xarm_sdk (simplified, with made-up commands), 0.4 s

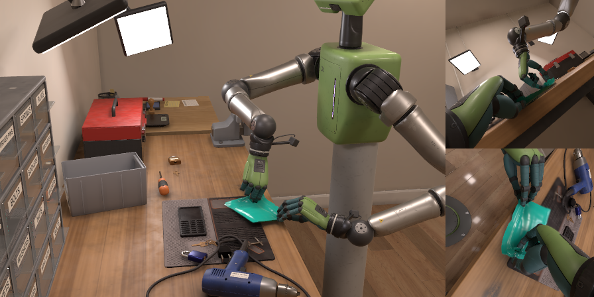R 392 145 27, 15 -46 -88, 13 89 -44, 11, tips 15 28 124, 15 65 125, 6 44 74, -10 41 66, -21 40 59. L 331 270 12, 75 -47 -46, -39 25 -89, 0, tips 19 -47 122, 22 -60 127, 4 -55 125, -13 -49 122, -27 -51 109. Camera 739 1571 706, -16 -93 -34, -98 17 0
right.set_servo_cartesian([391.6, 145.5, 27.4, -153.1, 11.1, 177.0])
right.set_gripper_position(100)
right.move_thumb(15.2, 28.0, 124.2)
right.move_index(15.4, 65.0, 124.6)
right.move_middle(6.2, 43.5, 74.3)
right.move_ring(-9.5, 40.6, 66.2)
right.move_little(-20.9, 39.6, 59.4)
left.set_servo_cartesian([331.3, 269.8, 12.0, -117.7, 0.3, -122.4])
left.set_gripper_position(0)
left.move_thumb(19.0, -46.7, 122.1)
left.move_index(22.1, -59.6, 127.0)
left.move_middle(4.0, -54.6, 125.1)
left.move_ring(-12.6, -49.4, 122.0)
left.move_little(-27.2, -50.7, 109.3)

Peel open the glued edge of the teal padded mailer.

right.set_servo_cartesian([395.7, 146.3, 22.0, -149.7, 11.3, 176.7])
right.set_gripper_position(60)
right.move_thumb(15.1, 33.7, 124.2)
right.move_index(14.9, 67.5, 125.1)
right.move_middle(6.1, 43.7, 73.5)
right.move_ring(-9.6, 40.5, 65.5)
right.move_little(-20.7, 39.6, 59.5)
left.set_servo_cartesian([330.3, 272.6, 11.9, -117.8, 0.2, -122.2])
left.move_thumb(19.4, -70.1, 109.7)
left.move_index(19.5, -37.7, 118.2)
left.move_middle(4.4, -47.0, 121.4)
left.move_ring(-12.5, -49.8, 121.9)
left.move_little(-27.1, -50.7, 109.3)
